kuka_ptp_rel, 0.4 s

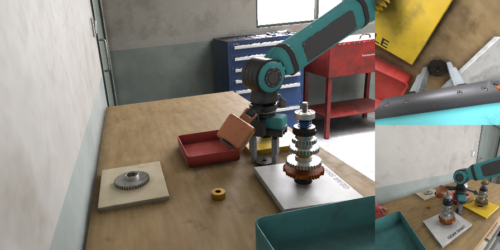R joints -34 1 112 0 67 -35, 543 323 16, 0 0 -100, -93 36 0, 47. Camera 554 1173 402, 21 -93 -32, -98 -19 -8

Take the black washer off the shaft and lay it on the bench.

PTP_REL {A1 0.01, A2 0.07, A3 0.04, A4 0.00, A5 -0.10, A6 -0.01}
GRIP(37.1)
